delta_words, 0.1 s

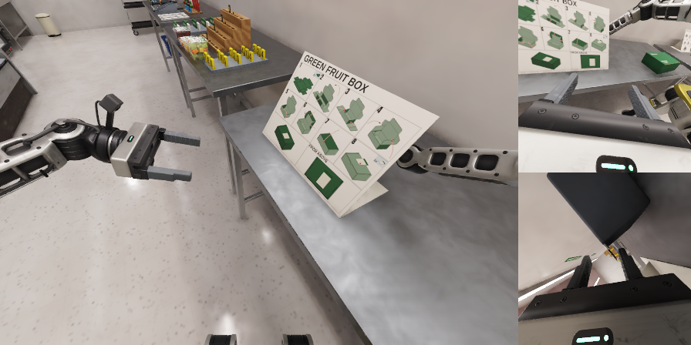R 368 389 558, -8 20 98, -42 88 -21, 50. L -142 286 299, 97 25 3, 3 0 -100, 92. Base. Head 0 48. Camera 479, 0 74 67, 100 0 0

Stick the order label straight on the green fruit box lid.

R left 6 away 8 L right 0 B500500500
